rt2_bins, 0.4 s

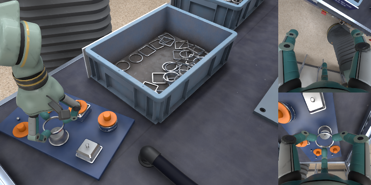R -15 -722 73, 0 0 -100, -100 -10 0, 44, tips 0 -31 133, 26 14 133, -25 14 132. L 481 107 378, 0 0 -100, 0 -100 0, 142, tips 0 82 147, 71 -41 147, -71 -41 147. Base. Camera 117 -1097 546, 15 67 -73, 98 -21 0

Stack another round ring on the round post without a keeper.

0 128 128 127 128 128 128 203 128 128 128 128 128 128 128 128 128 128 128 128 128 128 128 0 128 128 128 128 128 128 128 128 128 128 128 128
